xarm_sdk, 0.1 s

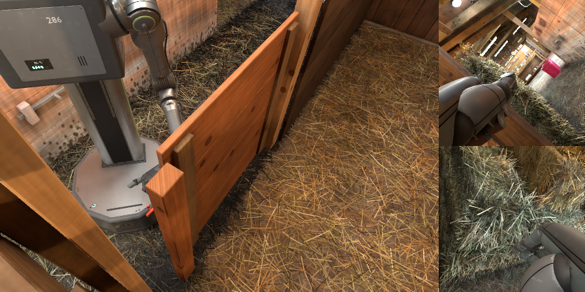R 568 -453 1288, 0 0 -100, 100 0 0, 114, tips 18 -13 147, 25 124 148, 5 125 149, -15 125 145, -33 123 122. L 383 174 635, 56 -33 -76, -41 69 -60, 0, tips 65 -119 93, 27 -55 67, 6 -53 64, -14 -53 66, -35 -54 75. Camera 935 312 1710, -57 15 -81, 20 98 4
right.set_servo_cartesian([567.8, -452.6, 1288.2, -179.9, -0.1, 90.0])
right.set_gripper_position(850)
right.move_thumb(17.7, -12.7, 147.0)
right.move_index(25.1, 124.1, 148.4)
right.move_middle(4.7, 124.6, 149.1)
right.move_ring(-14.9, 125.1, 144.7)
right.move_little(-33.4, 122.9, 122.4)
left.set_servo_cartesian([383.3, 174.3, 634.7, -142.1, 14.4, -138.3])
left.set_gripper_position(0)
left.move_thumb(64.6, -118.8, 92.8)
left.move_index(27.4, -55.2, 67.0)
left.move_middle(5.8, -53.1, 63.6)
left.move_ring(-14.4, -53.0, 65.7)
left.move_little(-34.5, -54.1, 74.7)

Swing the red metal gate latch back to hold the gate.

right.set_servo_cartesian([567.7, -452.4, 1288.8, -179.8, 0.0, 90.0])
left.set_servo_cartesian([373.9, 174.0, 622.5, -141.0, 13.9, -138.5])
left.move_thumb(64.8, -118.4, 93.0)
left.move_index(27.9, -57.3, 66.1)
left.move_middle(5.8, -54.8, 62.6)
left.move_ring(-14.4, -54.0, 63.7)
left.move_little(-34.4, -53.6, 74.5)
